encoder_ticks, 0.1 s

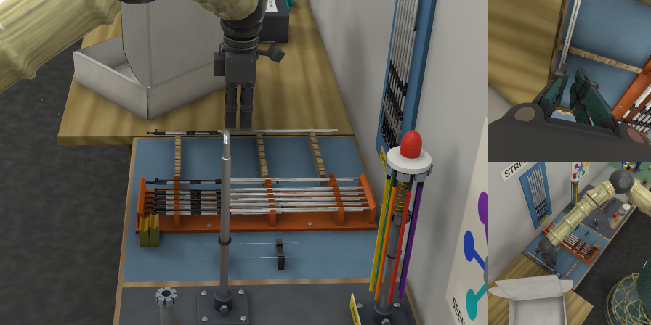R joints 124 -8 53 85 -46 -60 72, 687 265 67, 0 0 -100, -7 -100 0, 13. Torso joints 421. Camera 516 -1053 820, 12 83 -54, 99 -12 3
3458,1961,2657,3012,1527,1364,2871,13,421

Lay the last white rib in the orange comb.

3448,1943,2659,2993,1524,1366,2876,13,422
